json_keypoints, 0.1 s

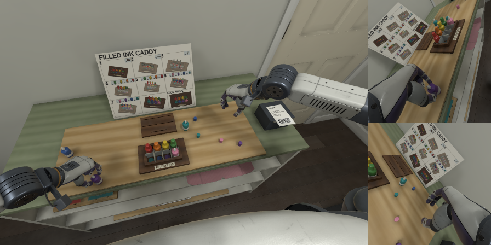R 503 -286 965, 0 0 -100, 91 42 0, 40, tips 15 19 125, 23 74 125, 6 74 125, -10 40 66, -22 39 59. L 388 254 856, 1 0 -100, -77 64 -1, 15, tips 15 -26 125, 15 -67 126, 7 -44 74, -10 -40 66, -22 -39 60. Base. Camera 122 -16 1448, 59 -13 -80, -22 -98 0
{"right": {"points": [502.1, -286.0, 1084.9, 475.5, -298.6, 964.8, 529.7, -273.5, 965.0], "thumb": [14.7, 19.4, 124.5], "index": [23.4, 74.1, 125.3], "middle": [6.5, 74.0, 125.3], "ring": [-9.7, 40.3, 66.2], "little": [-21.7, 39.1, 59.1]}, "left": {"points": [387.4, 254.7, 976.3, 374.8, 265.4, 856.2, 401.5, 243.3, 856.5], "thumb": [15.1, -25.9, 124.5], "index": [15.1, -67.3, 125.8], "middle": [6.7, -43.9, 73.7], "ring": [-10.0, -40.0, 65.6], "little": [-21.6, -39.3, 59.6]}, "base": [0.0, 0.0, 0.000]}

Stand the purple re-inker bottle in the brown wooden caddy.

{"right": {"points": [502.4, -286.0, 1084.8, 475.8, -298.4, 964.7, 529.9, -273.5, 964.9], "thumb": [14.8, 19.3, 124.5], "index": [23.4, 74.2, 125.3], "middle": [6.5, 73.9, 125.2], "little": [-21.5, 39.2, 58.4]}, "left": {"points": [387.4, 254.7, 977.4, 380.5, 260.7, 857.3, 395.9, 247.9, 857.5], "thumb": [15.1, -28.8, 124.1], "index": [15.2, -62.9, 125.7], "middle": [6.7, -43.9, 73.8], "ring": [-10.0, -40.0, 65.8], "little": [-21.2, -39.3, 59.1]}}
